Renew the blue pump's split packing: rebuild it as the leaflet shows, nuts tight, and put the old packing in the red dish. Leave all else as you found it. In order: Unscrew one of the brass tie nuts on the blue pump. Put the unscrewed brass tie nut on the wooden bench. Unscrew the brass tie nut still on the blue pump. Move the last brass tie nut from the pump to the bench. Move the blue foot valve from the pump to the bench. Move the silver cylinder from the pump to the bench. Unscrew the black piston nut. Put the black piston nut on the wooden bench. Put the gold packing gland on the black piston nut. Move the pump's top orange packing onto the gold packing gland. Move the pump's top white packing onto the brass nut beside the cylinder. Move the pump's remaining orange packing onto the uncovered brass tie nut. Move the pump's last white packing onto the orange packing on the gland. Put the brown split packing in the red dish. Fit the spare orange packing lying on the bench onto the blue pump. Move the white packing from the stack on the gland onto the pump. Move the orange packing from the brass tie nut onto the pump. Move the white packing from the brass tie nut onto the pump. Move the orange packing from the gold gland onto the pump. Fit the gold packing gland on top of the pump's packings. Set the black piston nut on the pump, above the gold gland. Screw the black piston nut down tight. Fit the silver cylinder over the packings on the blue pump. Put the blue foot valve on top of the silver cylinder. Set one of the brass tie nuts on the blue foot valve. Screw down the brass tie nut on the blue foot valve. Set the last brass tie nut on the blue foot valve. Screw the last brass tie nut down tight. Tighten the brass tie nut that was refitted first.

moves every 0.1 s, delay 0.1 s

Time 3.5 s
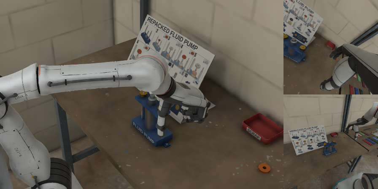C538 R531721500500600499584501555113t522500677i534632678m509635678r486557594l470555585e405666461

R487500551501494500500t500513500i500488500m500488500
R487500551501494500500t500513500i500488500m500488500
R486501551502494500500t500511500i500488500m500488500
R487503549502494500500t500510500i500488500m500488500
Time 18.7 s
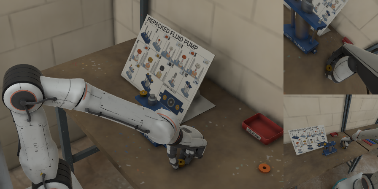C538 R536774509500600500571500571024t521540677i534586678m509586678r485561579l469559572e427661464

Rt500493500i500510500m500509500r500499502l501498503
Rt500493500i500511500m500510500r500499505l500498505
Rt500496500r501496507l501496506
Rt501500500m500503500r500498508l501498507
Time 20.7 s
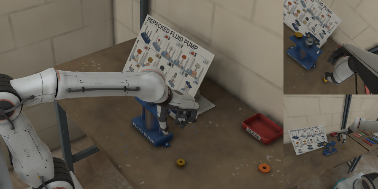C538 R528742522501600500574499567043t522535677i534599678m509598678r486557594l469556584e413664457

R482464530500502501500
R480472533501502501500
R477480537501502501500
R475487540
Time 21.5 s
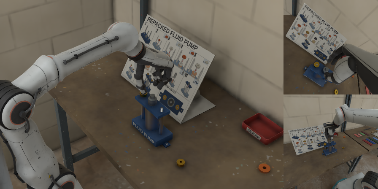C538 R509725555500600499579500562043t522535677i534599678m509598678r486557594l469556584e420663450

R485520523
R492525512501501501500
R498524503
R501518499
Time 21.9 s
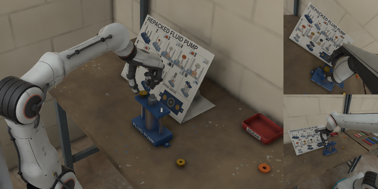C538 R504734564500600499580500560043t522535677i534599678m509598678r486557594l469556584e426662453

R501510498
R500504498
hold
hold
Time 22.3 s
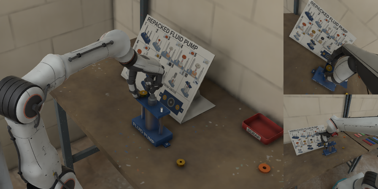C538 R504739564500600500580500560043t522535677i534599678m509598678r486557594l469556584e426662453

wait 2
R502499512
R503498521
R505499508
R508499487
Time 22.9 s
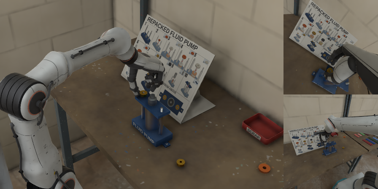C538 R504738569500600500580500560044t522534677i534599678m509598678r486557594l469556584e428661457

R515499482
R522498489t497504499
R523499501t496507499
R519499512t498510498
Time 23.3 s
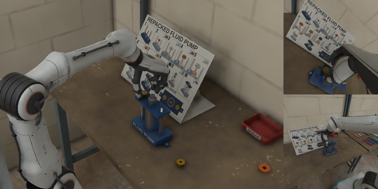C538 R510738564500600500580500560050t522528677i534599678m509598678r486557594l469556584e427661457

R508499520t502511499
R496499522t505509499
R484499516t507504500
R477500506t508498501
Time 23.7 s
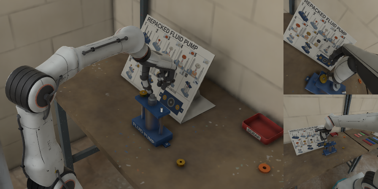C538 R514738571500600500580501560036t516541675i534599678m509598678r486557594l469556584e432661463

R479499492t504496501
R484500482t502491502
R495499477t498490502
R507500477t494489502
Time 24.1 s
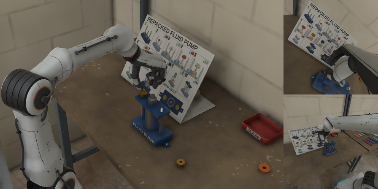C538 R506738571500600500580500560034t528544675i534599678m509598678r486557594l469556584e429661458

R519501483t491492501
R524500494t490499500
R521500508t493505499
R514499518t497508499
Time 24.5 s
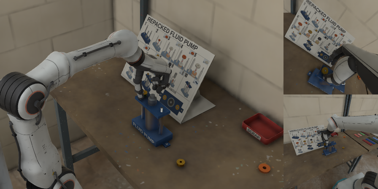C538 R511738564500600500580500560051t520526678i534599678m509598678r486557594l469556584e428661457

R501499521t502510499
R489499519t507509499
R480499510t512505500
R475499500t515498501
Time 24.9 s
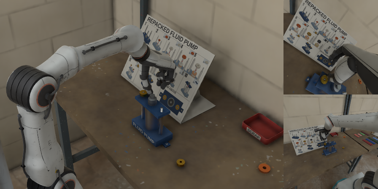C538 R514738571500600499580501561041t508536675i534599678m509598678r486557594l469556584e432661463

R480500487t510491502
R489500478t504486503
R502500476t498487503
R513500479t495490502
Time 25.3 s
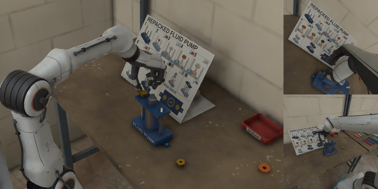C538 R506738570500600500580500560038t530540675i534599678m509598678r486557594l469556584e429661457

R522500490t492496501
R524500502t492502500
R517500514t494507499
R507499521t499511498
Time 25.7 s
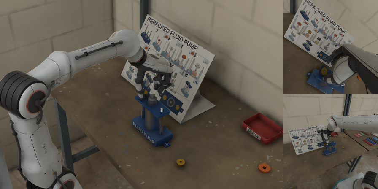C538 R513738565499600500580500560054t521523678i534599678m509598678r486557594l469556584e428661459

R494498521t505513498
R483499517t511511499
R476499505t515504501
R476499492t514495502
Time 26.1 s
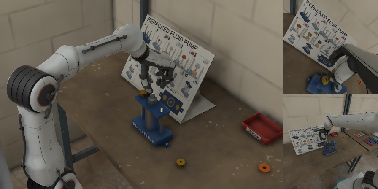C538 R513738573500600500579500561034t513543674i534599678m509598678r486557594l469556584e432661463

R485500481t506491503
R496500476t501489503
R509500478t496490502
R519500485t493493501
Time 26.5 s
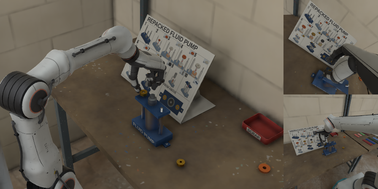C538 R506738568500600500580500560039t531538677i534599678m509598678r486557594l469556584e428661456

R523500498t492500500
R521500510t494505499
R511499518t498509499
R500499522t503510499
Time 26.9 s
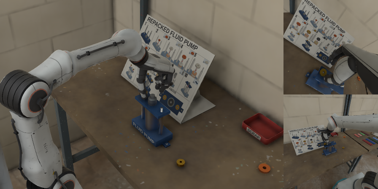C538 R513738565500600500580500560052t519525678i534599678m509598678r486557594l469556584e429661460

R487499518t506507499
R478499510t511504500
R477500496t508495501
R481501484t503492502
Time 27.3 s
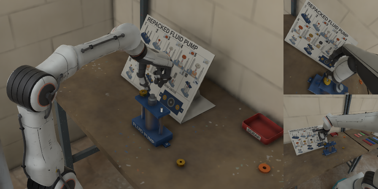C538 R511738574500600500580500560034t522544675i534599678m509598678r486557594l469556584e432661463

R493500478t499492501
R504499477t497494501
R516499482t495497500
R521499489t495501500
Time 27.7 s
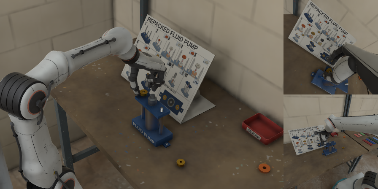C538 R506738568500600500580500560044t527533677i534599678m509598678r486557594l469556584e427662456

R511500490t496505499
R496500488t499506499
R483499496
R479500507
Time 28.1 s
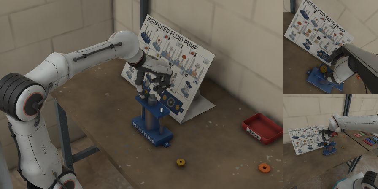C538 R510738562500600500580500560044t521533676i534599678m509598678r486557594l469556584e426662455

R486500508t501501500
R495501503
hold
hold
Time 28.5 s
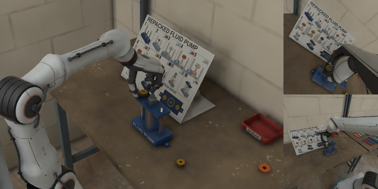C538 R504738564500600500580500560042t521535676i534599678m509598678r486557594l469556584e426662453

Rt500502500i500495499m500497500
Rt500504500i500493499m500495500
R500499499i500494500m500495500
Rt500503500i500496500m500495500
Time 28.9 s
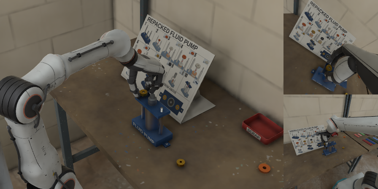C538 R504738564500600500580500560035t522538676i534593678m509595678r486557594l469556584e426662453

Rt500503500i500496500m500495500
Rt500503500i500495500m500495500
Rt500504500i500496500m500495500
Rt500504500i500495500m500495500
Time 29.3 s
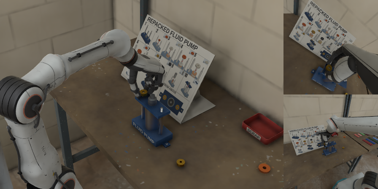C538 R504738564500600500580500560026t522541676i534587678m509588678r486557594l469556584e426662453

Rt500499500i500495500m500495500
Rt500501500i499500500m500499500
Rt500508498i499499499m500498498r500500498l501500499
Rt501514497i499497499m500496498r500500496l501501496
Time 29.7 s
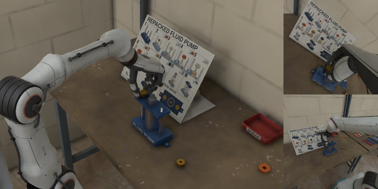C538 R504738564500600500580500560024t521540677i534585678m509585678r486557594l469556584e426662453

R500500499500499500500t501515496i499494498m499494497r500500496
R500499499500492500500r500500496l501501496
R500499499500485500500i499493498m499493498r500500496l501501497
R501498499500482500500r500500496l501501497
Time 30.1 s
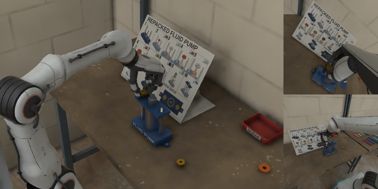C538 R504738564500600500575500566021t522544676i534585678m508586678r486557588l470557579e425662453

R501497499500482500500m500493497r500501496l500501497
R501495499501482500500
R500491499501484500500r500501496l500501497
R500482500501491501500
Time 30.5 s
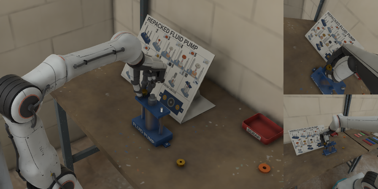C538 R504737564501600499554500584021t522543676i534585678m509585678r486558584l470558576e424662454

R499475501501498501500r499501497l500501497
R490480510500504500500
R480493519500507500500t500513497r499502498
R474514525500508500500
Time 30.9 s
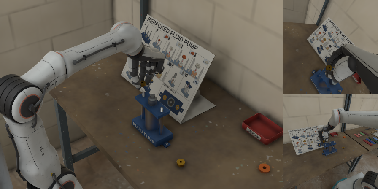C538 R501729567500600500553500585021t522543676i534585678m509585678r486559580l469560573e425662454

R473530526500508500500
R473538526500507500500
R475539524501507500500
R478542521501508500500
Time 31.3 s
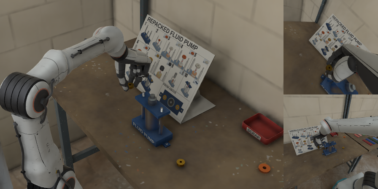C538 R491740578500600499561501579021t521543676i534585678m509585678r485560580l469560572e429661457

R483545516501508500500
R491547508501506501500
R497546502501504501500
R500539499
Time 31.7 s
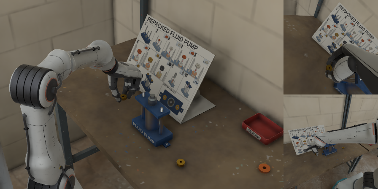C538 R484762585500600499570501571021t521543676i534585678m509585678r485560580l469560572e433661466

R501528498
R501515498
hold
hold
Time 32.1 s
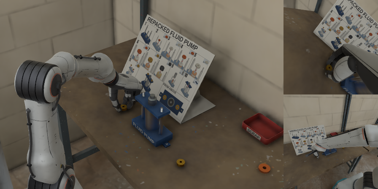C538 R484773585500600500571500571021t521543676i534585678m509585678r485560580l469560572e435661471

hold
hold
R501499498
hold
hold
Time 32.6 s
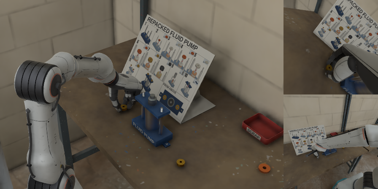C538 R484773585500600500571500571021t521543676i534585678m509585678r485560580l469560572e435661471

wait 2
R501500499
R501501499
R500502499
R500503499
R500503499
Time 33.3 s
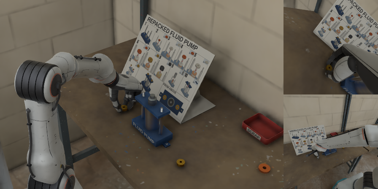C538 R484773585500600500571500571021t521543676i534585678m509585678r485560580l469560572e435661471

R500502499
R500499499
hold
hold
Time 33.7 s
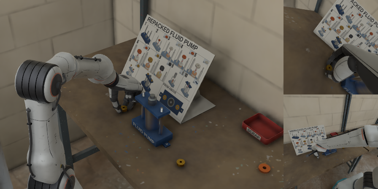C538 R484774585500600500571500571021t521543676i534585678m509585678r485560580l469560572e435661471

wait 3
Rt501507498i499497499m500497499
Rt501500500i500499500m500499500
Rt500499500i500501500m500501500
Rt500499500i500502500m500502500
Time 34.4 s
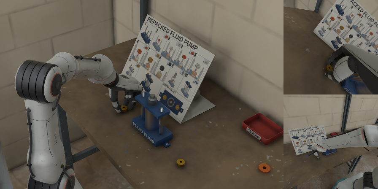C538 R484774585500600500571500571022t521542677i534585678m509586678r485560580l469560572e435661471

Rt500499500i500503500m500503500
Rt500498500i500503500m500503500
Rt500491500i500510500m500509500r500500504l501497503
Rt500490500i500511500m500510500r500498505l500498504
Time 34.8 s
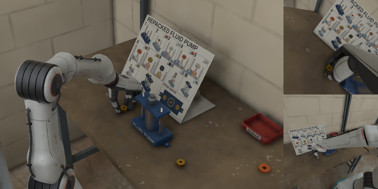C538 R484774585500600500571500571029t521540677i534589678m509590678r486560580l469559572e435661471

Rt500493500r501496506l501497508
Rt500499500r500498507l500499505
Rt500502500m500501500r500499506
Rr500501505l501500502
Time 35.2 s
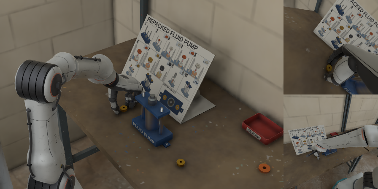C538 R484774585500600500571500571046t521532677i534599678m509599678r486557589l469556580e435661471

Rt500502500r500500503l501500502
Rr500500503l501500502
Rl500500502
Rl500500502
R500492499
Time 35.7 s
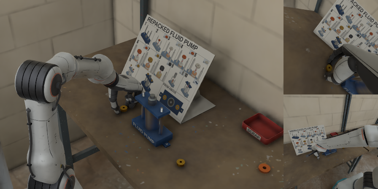C538 R484774585500600500571500571044t521534677i534599678m509599678r486557594l470556583e435661471

R500479499l501499501
R500465499
R500455498500501500500
R504451494500502500500
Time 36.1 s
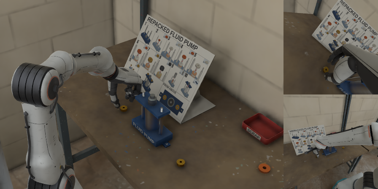C538 R484765585500600500571500570044t521534677i534599678m509599678r486557594l470555585e434661468

R511451488500503500500
R517455481499504500500
R521456475499504500500
R524460472499504500500
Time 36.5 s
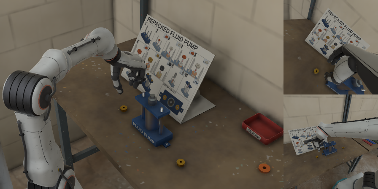C538 R488745581500600501574499567044t521534677i534599678m509599678r486557594l470555585e431661459

R528464469500504500500
R531471466499504500500
R533477463499504500500
R532490464499504500500
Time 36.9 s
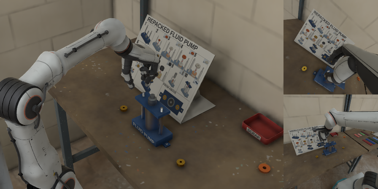C538 R501728565500600501578500562044t521534677i534599678m509599678r486557594l470555585e426662452

R530505467499504499500
R523518475499503499500
R511526487499503499500
R503526496
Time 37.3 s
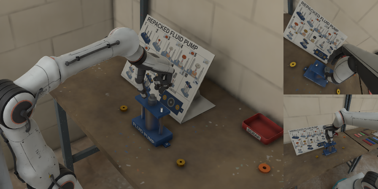C538 R512731553500600501581500558044t521534677i534599678m509599678r486557594l470555585e421663450

R501519499
R500510499500500500500
R500504499
hold
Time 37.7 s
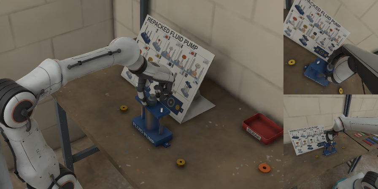C538 R512738552500600500582500557044t521534677i534599678m509599678r486557594l470555585e421663451

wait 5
R500500500
hold
hold
hold
Rt500505500i500494500m500495500
hold
Rt500505500i500494500m500495500
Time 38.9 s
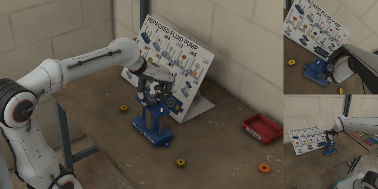C538 R512739553500600500582500557041t521535677i534598678m509598678r486557594l470555585e421663451

Rt500504500i500494500m500495500
Rt500504500i500494500m500495500
Rt500499500i500494500m500495500
Ri500494500m500495500
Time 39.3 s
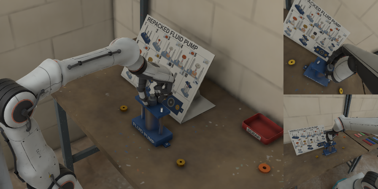C538 R512739553500600500582500557028t521540677i534589678m509590678r486557594l470555585e421663451

Ri500499500m500495500
Rm500494500
Rt500503499i499497499m500499499
Rt501512498i499492498m500496498r500500498l500501498
